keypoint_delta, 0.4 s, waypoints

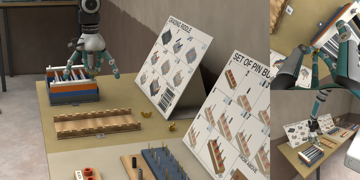R -158 475 1536, 0 100 0, -1 0 100, 11, tips 0 -12 146, 90 -29 145, 8 11 146, -8 12 146, -90 -29 145. Base. Camera 578, 0 33 94, 100 1 0

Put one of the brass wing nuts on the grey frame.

R500504500499500510500500489t500510494i500500500m494492495r505492495l499500500 B500501500
